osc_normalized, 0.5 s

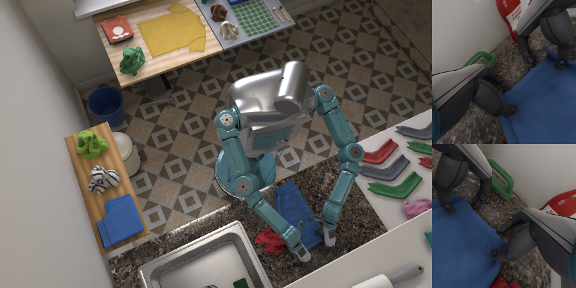R 687 -52 932, -10 10 -99, 93 35 -6, 49, tips 15 15 124, 21 79 125, 4 79 125. L 664 63 932, -4 -12 -99, -100 -4 5, 48, tips 15 -15 124, 21 -79 125, 4 -79 125. Base. Camera 698 -519 2539, -37 14 -92, 29 96 3

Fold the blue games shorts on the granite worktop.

[0.000, -0.001, -0.019, 0.000, 0.000, 0.000, -0.02, 0.000, 0.000, 0.000, 0.000, 0.000, 0.000, 0.000, 0.000, 0.000, -0.002, -0.007, -0.021, 0.000, 0.000, 0.000, -0.01, 0.000, 0.000, 0.000, 0.000, 0.000, 0.000, 0.000, 0.000, 0.000, 0.000, 0.000, 0.000]
